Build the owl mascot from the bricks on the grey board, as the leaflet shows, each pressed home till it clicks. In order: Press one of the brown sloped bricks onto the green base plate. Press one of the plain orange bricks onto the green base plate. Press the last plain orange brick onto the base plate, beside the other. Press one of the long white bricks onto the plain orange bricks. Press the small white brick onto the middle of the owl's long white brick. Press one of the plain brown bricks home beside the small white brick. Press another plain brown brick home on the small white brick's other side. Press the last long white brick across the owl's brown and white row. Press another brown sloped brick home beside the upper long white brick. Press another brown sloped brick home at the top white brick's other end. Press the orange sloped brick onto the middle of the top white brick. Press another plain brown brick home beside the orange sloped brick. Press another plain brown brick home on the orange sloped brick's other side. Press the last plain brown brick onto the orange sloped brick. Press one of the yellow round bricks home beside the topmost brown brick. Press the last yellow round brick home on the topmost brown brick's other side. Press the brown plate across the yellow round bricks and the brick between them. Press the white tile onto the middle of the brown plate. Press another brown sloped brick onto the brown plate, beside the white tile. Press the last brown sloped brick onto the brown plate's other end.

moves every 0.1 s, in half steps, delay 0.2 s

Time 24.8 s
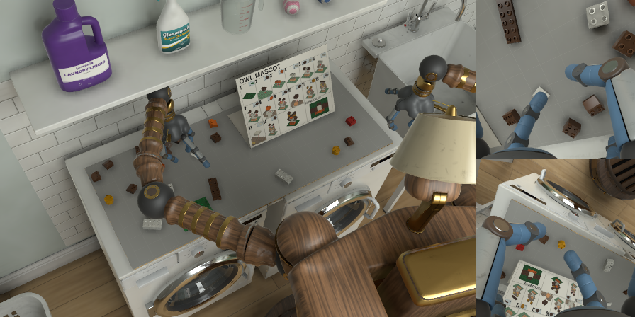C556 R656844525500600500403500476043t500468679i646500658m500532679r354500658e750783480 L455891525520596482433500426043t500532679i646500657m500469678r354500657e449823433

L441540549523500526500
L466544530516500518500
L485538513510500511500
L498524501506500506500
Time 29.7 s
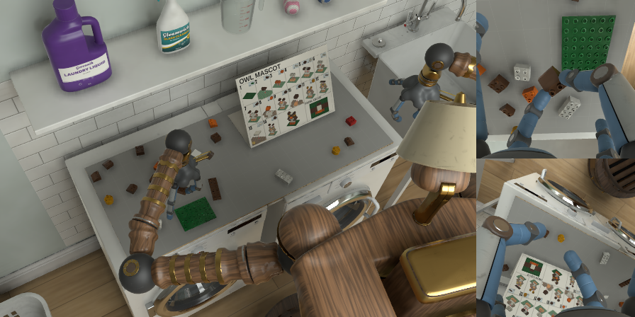C556 R656829525500600500403500476043t500468679i646500658m500532679r354500658e749770480 L462885481500600500595500468025t500520678i616500677m500476678r385500677e441829380

R501464497e499460503 L501464497e501462504
R501474497e499464503 L501472497e503464501
R501488497e499478503 L501486497e501476502
hold
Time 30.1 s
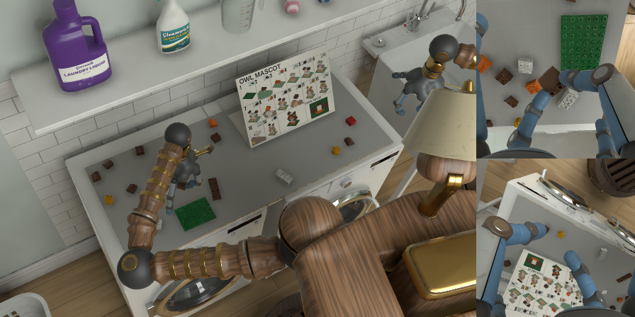C556 R656822525500600500403500476043t500468679i646500658m500532679r354500658e749761480 L462878481500600500595500468025t500520678i616500677m500476678r385500677e441821380

L500502500
hold
hold
L509522490500482500500
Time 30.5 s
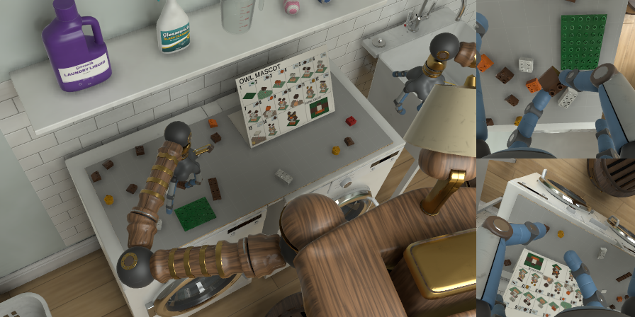C556 R656821525500600500403500476043t500468679i646500658m500532679r354500658e749761480 L462877481500600500595500468025t500520678i616500677m500476678r385500677e441820380

L520546483500460500500
L526564477500436500500
L530570475500418500500e529564480
L530570475500420500500e518534477
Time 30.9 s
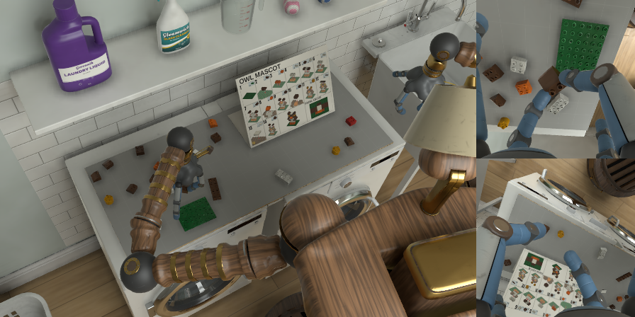C556 R656821525500600500403500476043t500468679i646500658m500532679r354500658e750761480 L466886478500600500600500496025t500520678i616500677m500476678r385500677e445829377

L528566476501432502500t500480488i499500500m500534478e516528480
L517554482501458502500e518530484
L509542490500482500500e515524493
L503522497
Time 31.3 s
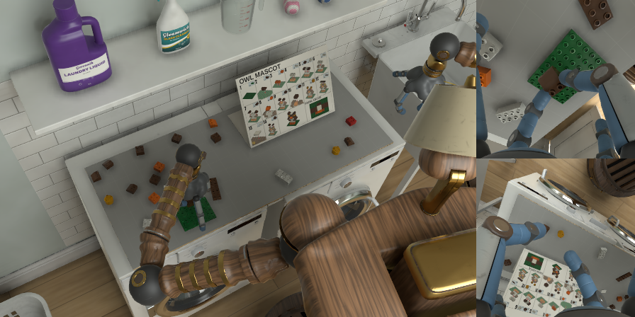C556 R656821525500600500403500476043t500468679i646500658m500532679r354500658e750761480 L471900474500600500590500544025t500521678i615500677m500476678r385500677e449837372

hold
hold
L501500497
hold
hold
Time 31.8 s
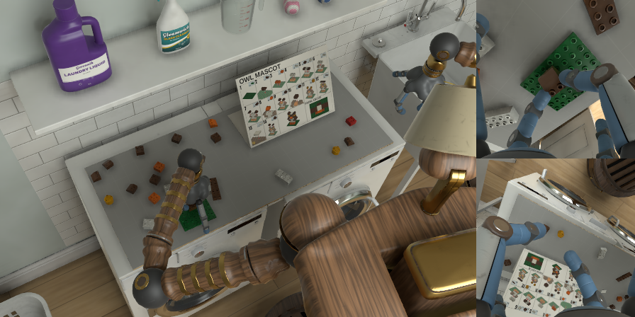C556 R656821525500600500403500476043t500468679i646500658m500532679r354500658e750761480 L471903474500600500589500546025t500521678i615500677m500476678r385500677e450839372

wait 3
L506510494
L512518492498498501500
L510516492
L505508496
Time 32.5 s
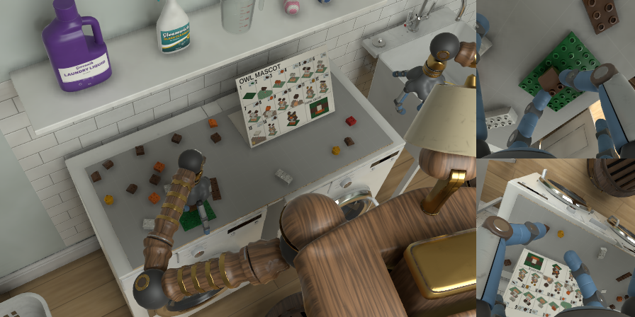C556 R656821525500600500403500476043t500468679i646500658m500532679r354500658e750761480 L472905473500600499588501547025t500521678i615500677m500476678r385500677e451840372

L501506497
L499506498
L499508498
L499510498
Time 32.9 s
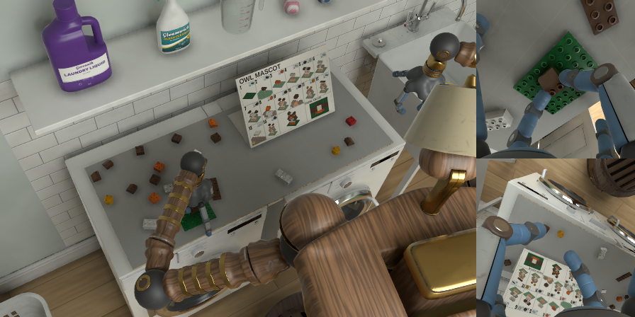C556 R656821525500600500403500476043t500468679i646500658m500532679r354500658e750761480 L473906473500600499588501547025t500521678i615500677m500476678r385500677e451841372

L499516498
L499524498
L500522500
Lt500478487m500532480
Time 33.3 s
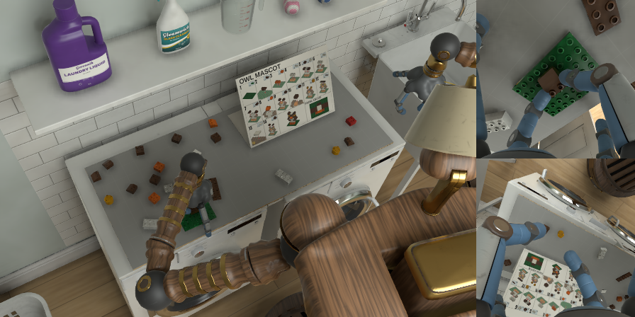C556 R656821525500600500403500476043t500468679i646500658m500532679r354500658e750761480 L473908473499600499588501547025t500521678i615500677m500477677r385500677e452841372

hold
hold
R497500499 L499508498t500489494m500517491
L499500498t500501500m500501500
L499500498m500499500
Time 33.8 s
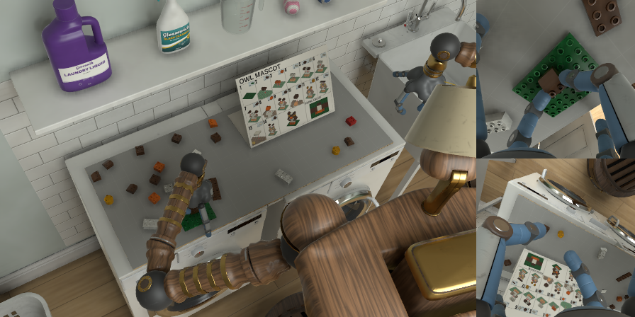C556 R656821525500600500403500476043t500468679i646500658m500532679r354500658e749761480 L473907473499600499588501547025t500521678i615500677m500476678r385500677e452842372

L501500497t500501500m500499500
L501496497t500501499m500499499
L501490497t500502499m500498499e492490503
L500472500t500507500i513500494m500494500r487500494e489482504
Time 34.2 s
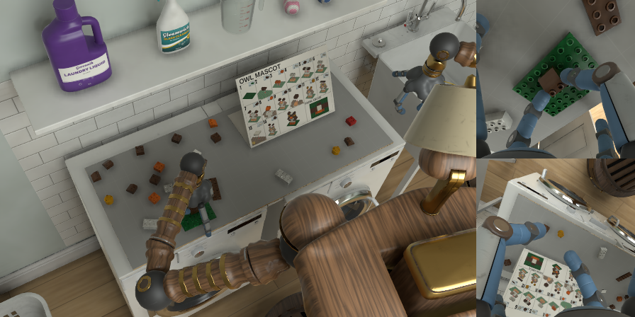C556 R656821525500600500403500476043t500468679i646500658m500532679r354500658e749761480 L473907473500600499588501547030t500523678i615500677m500474678r385500677e452842372

L494454502500504500500t500508501i517500491m500494501r483500491e485474507
L463450510500530500500i517500490m500496501r480500488e473452509
L432458518500558500500i516500489m500499501r484500489e465436510
L417474524500572500500i514500490r486500490e467432513
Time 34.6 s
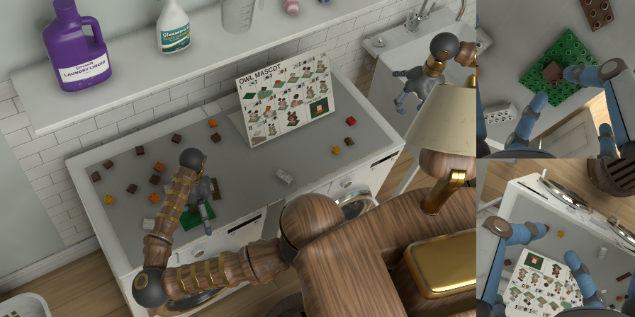C556 R656821525500600500403500476043t500468679i646500658m500532679r354500658e749761480 L470898474499600499592501538043t500531678i630500670m500469678r369500669e448835373

L419490523501576497500i511500492r490500492e475444515
L423498522501576497500i507500495e480452515
L425502521502574499500i503500497e483456518
L427510520503568501500
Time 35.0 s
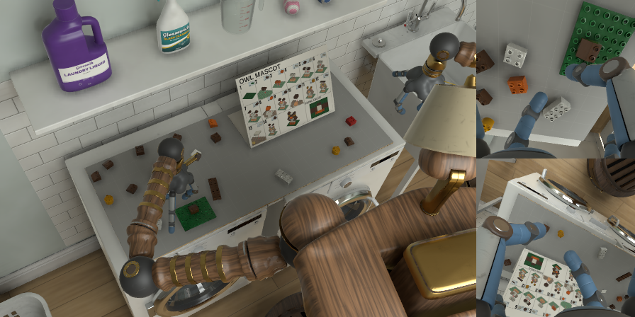C556 R656821525500600500403500476043t500468679i646500658m500532679r354500658e749761480 L452895479500600499599500483044t500532678i645500659m500469679r356500659e442822376

L430516519503560501500i502500498
L448524515501546502500i505500496
L469528508501530502500i505500496
L486522503501514502500i503500497
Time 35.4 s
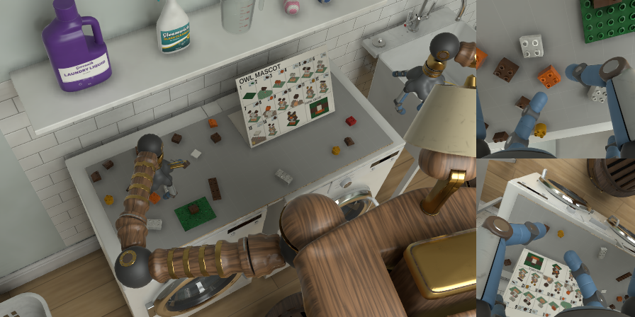C556 R656821525500600500403500476043t500468679i646500658m500532679r354500658e749761480 L438898484500600500581499441044t500532678i643500660m500469679r355500658e440817380

hold
hold
Li503500497
hold
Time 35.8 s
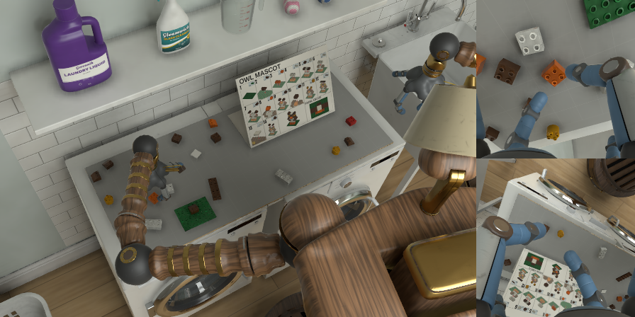C556 R656821525500600500403500476043t500468679i646500658m500532679r354500658e749761480 L436901484500600500577500436044t500532678i643500660m500469679r355500658e441818381

L501506497
L499522498500502500500e501504504
L496536499t500498500i503500498m500503500e504510505
L498534501t500496500m500505500e504512505
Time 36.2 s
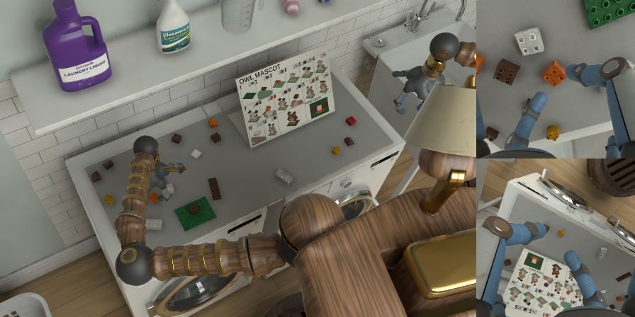C556 R656821525500600500403500476043t500468679i646500658m500532679r354500658e749761480 L435903484500600500577500436044t500532678i644500660m500469679r355500658e441819381

L502526499
L501514497t500496500m500505500
Lt500496500m500505500
Lt500496500m500505500
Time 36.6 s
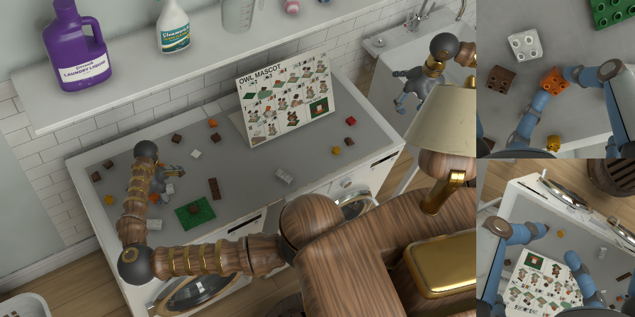C556 R656821525500600500403500476043t500468679i646500658m500532679r354500658e749761480 L435908485500600499577500436035t500528678i646500658m500473679r355500658e441821382

L502502499t500496501m500505500
Lt500501500m500502499
Lt500491495i496500503m500514492r503500503
Lt500482489i493500506m500526484r508500506
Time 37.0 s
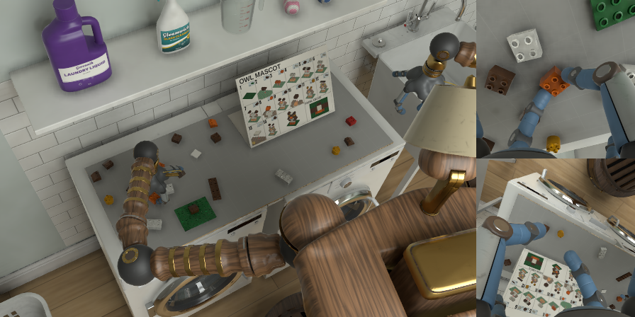C556 R656821525500600500403500476043t500468679i646500658m500532679r354500658e749761480 L435908485500600500577500436029t500525680i646500657m500477680r355500658e441821382

L501494497t500476486i492500506m500532479
L501466497i492500506r508500506
L507442496500510500500t500478487i492500506r508500506
L528436484500540500500i492500505r508500505e488458483
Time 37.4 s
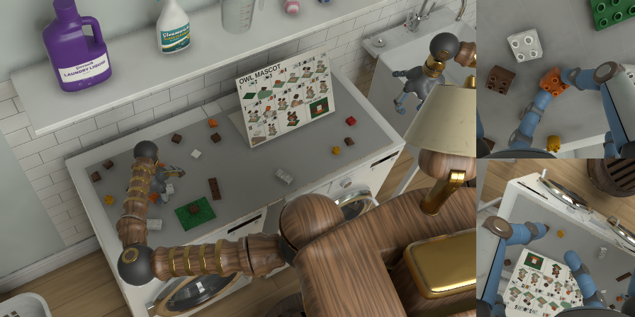C556 R656821525500600500403500476043t500468679i646500658m500532679r354500658e749761480 L435906485500600500577500436025t500523678i638500664m500478678r363500664e441820382

L550442473500570500500i492500505r508500505e487452475
L560464465500586500500i492500505r508500505e490460472
L562484464499592498500i492500505r508500505e494470475
L560496465499594498500i492500504r509500505e496474480
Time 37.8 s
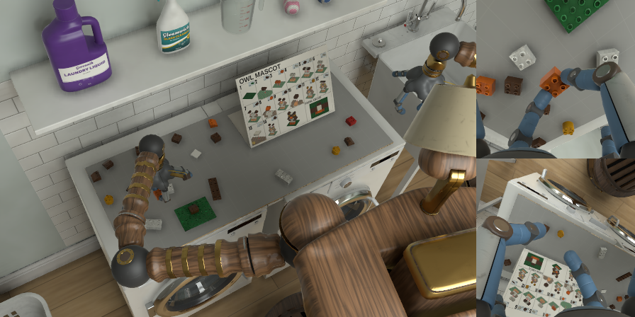C556 R656821525500600500403500476043t500468679i646500658m500532679r354500658e749761480 L444894480499600500540501409025t500523678i628500670m500478678r372500670e439811376

L559498468499592498500i492500504m501531480r509500504e496474482
L557500468499592498500i493500504r507500503e497476484
L559502468497592499500e496476489
L562506464497592499500e496474493
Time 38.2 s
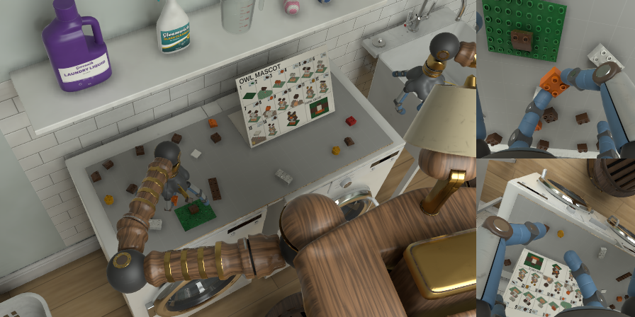C556 R656821525500600500403500476043t500468679i646500658m500532679r354500658e749761480 L457893473500600501471501404025t500523678i619500675m500478678r382500676e438806371

L562514464499588498500e497480492
L557530468499576498500e499492496
L546544474499558498500
L525548485500532500500
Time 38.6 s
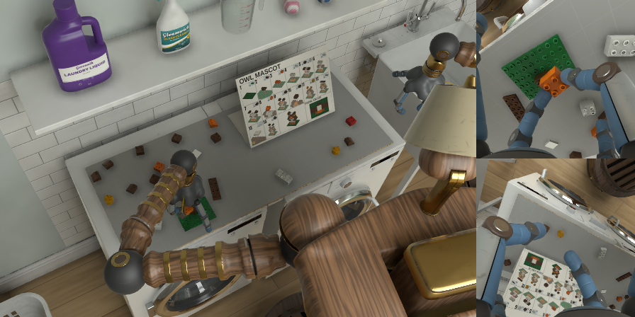C556 R656821525500600500403500476043t500468679i646500658m500532679r354500658e749761480 L470896465500600500418500442025t500523678i617500677m500478678r384500676e437802369

L509540495
L501522497
hold
hold
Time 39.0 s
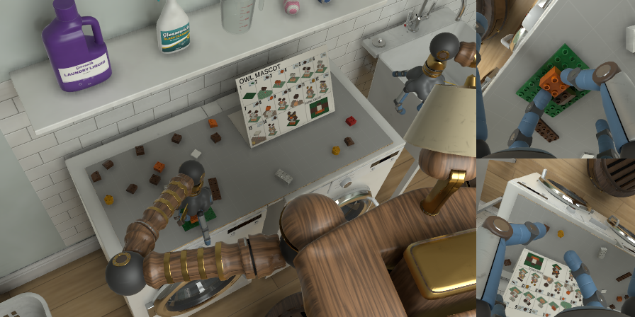C556 R656821525500600500403500476043t500468679i646500658m500532679r354500658e749761480 L473904464500600500411500454025t500523678i617500677m500478678r384500676e438805370

L500502500
L498506507500496500500
L496510512500494500500
L497508509
L499506503
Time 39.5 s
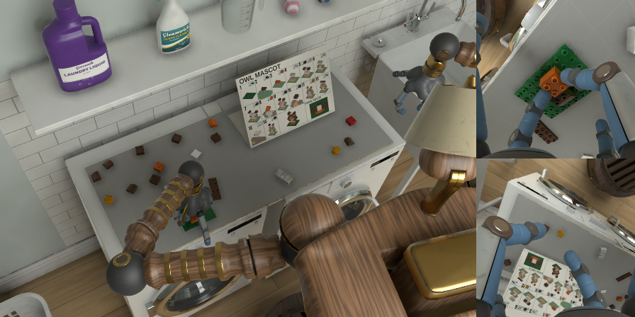C556 R656821525500600500403500476043t500468679i646500658m500532679r354500658e749761480 L472905465500600500412500453025t500523678i617500677m500478678r384500676e438806371

L499506498501500502500
L501506497
L501508497
L501512497i499500500m499531481r501500501
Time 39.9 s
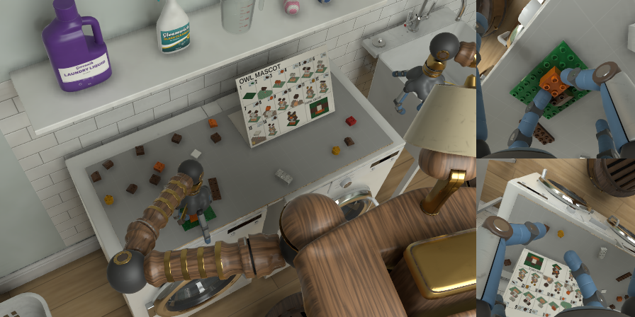C556 R656821525500600500403500476043t500468679i646500658m500532679r354500658e749761480 L472906466499600500412499452025t500523678i617500677m501478678r384500676e438807372

L501518497
L501524497
L501520497
L501520497m500532480
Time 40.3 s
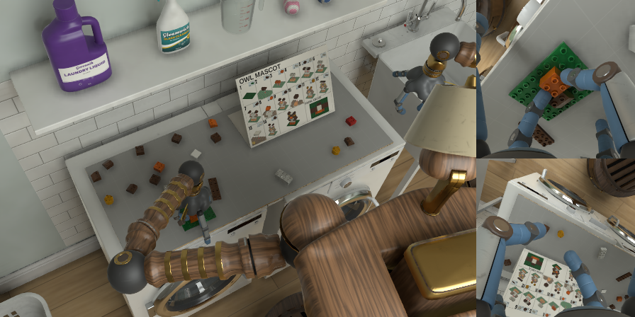C556 R656821525500600500403500476043t500468679i646500658m500532679r354500658e749761480 L472908466499600500412499452025t500523677i615500677m500479678r384500677e438808372

hold
hold
L501510497t500489494m500517491
L501502497t500499500m500501500
L501502497t500501500m500499500
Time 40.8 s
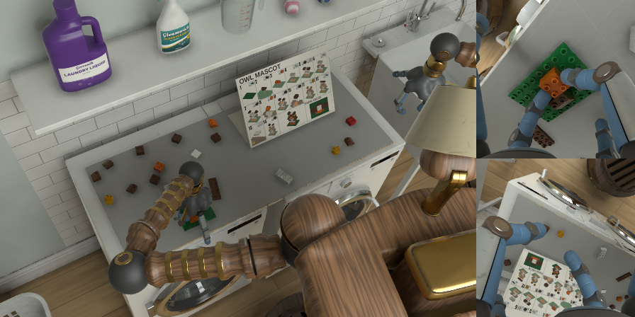C556 R656821525500600500403500476043t500468679i646500658m500532679r354500658e749761480 L472908466499600500412499452025t500523677i615500677m500479677r385500677e438808372

L501500497t500501500m500499500
L501498497t500501499m500499499
L501492497t500502499m500498499
L499472498t500506500i513500494m500493500r487500493
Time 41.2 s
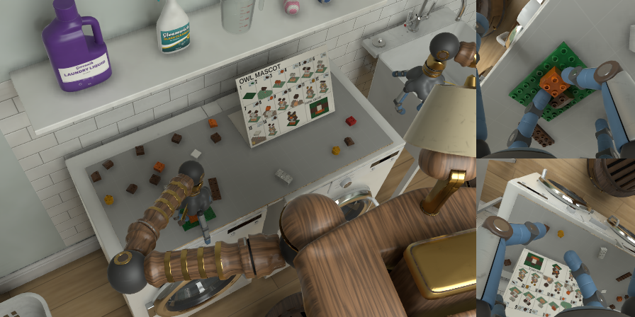C556 R656821525500600500403500476043t500468679i646500658m500532679r354500658e749761480 L472907466499600500412499452030t500526678i615500677m500476678r385500677e438808372

L499452504500498500500t500507501i520500489m500492501r481500489
L494448538500490500500t500504501i522500486r476500485
L487456576500482500500i516500489m500497501r482500487e492480570
L482472603500474500500i512500491r488500491
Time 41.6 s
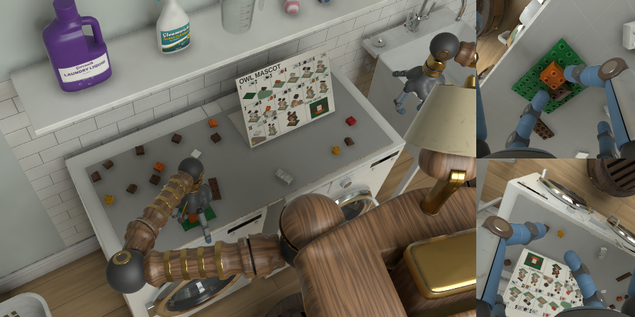C556 R656821525500600500403500476043t500468679i646500658m500532679r354500658e749761480 L471900467499600500413499450042t500532678i630500670m500470678r371500670e437804374

L481486612500470500500i508500494r493500495
L481496614500466500500r496500497
L481500614502464499500e515512601
L481504612503466501500e519508601
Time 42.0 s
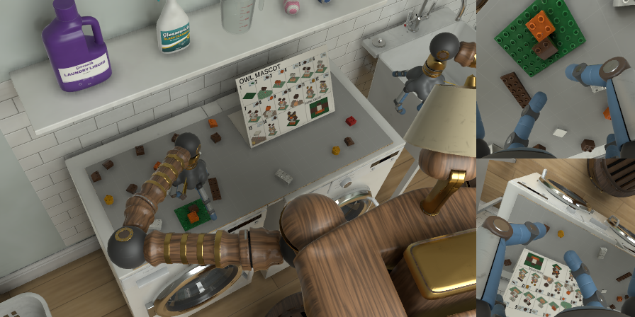C556 R656821525500600500403500476043t500468679i646500658m500532679r354500658e749761480 L468894490500600499425499434044t500532678i645500659m500468679r355500658e438805395

L481508608503468501500e525510599
L484516596503474501500e527514586
L486524578503482501500e526514571
L491528549503488503500
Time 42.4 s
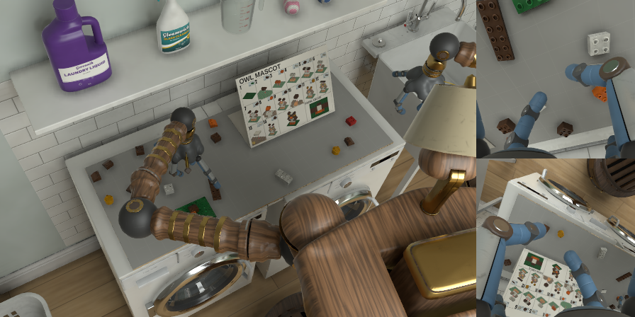C556 R656821525500600500403500476043t500468679i646500658m500532679r354500658e749760480 L464895514501600499444499417044t500532678i645500658m500468679r355500658e443807416

L494526525503492503500
L497518509
hold
hold
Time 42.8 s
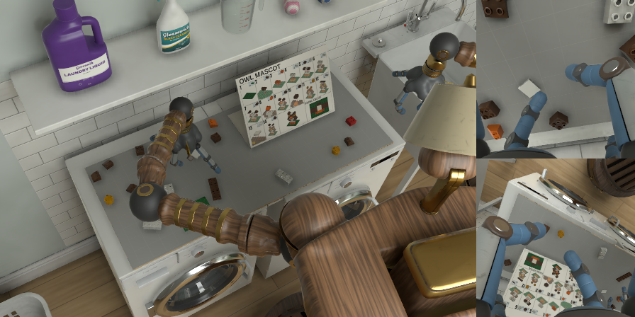C556 R656821525500600500403500476043t500468679i646500658m500532679r354500658e750761480 L462901524500600499452499412044t500532678i645500658m500468679r355500658e447810424

hold
L491488497500480500500
L479476494500456500500
L466478492500434500500e496498489
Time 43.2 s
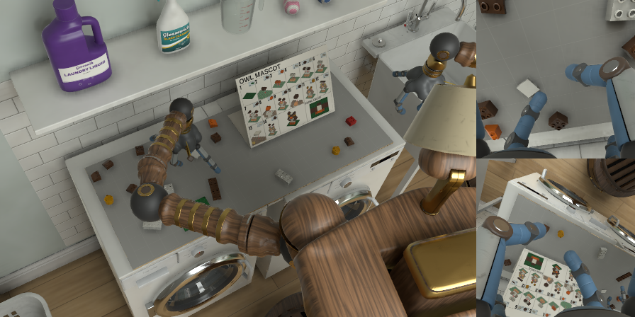C556 R656821525500600500403500476043t500468679i646500658m500532679r354500658e750761480 L462901524500600500453500412044t500532678i645500658m500468679r355500658e446810423

L458488493502418499500e496502489
L453496492500410500500e498502494
L453500492500408500500e500510494
L456500494500408500500e501510497
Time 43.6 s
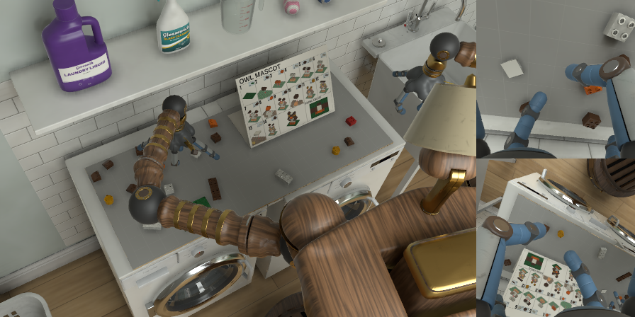C556 R656821525500600500403500476043t500468679i646500658m500532679r354500658e750761480 L454897523500600500505500400044t500532678i645500658m500468679r355500658e445810420

L455504492501410502500e501512497
L458508493501420502500e503512495
L464514493500432500500e504514501
L473518494500448500500e505514503
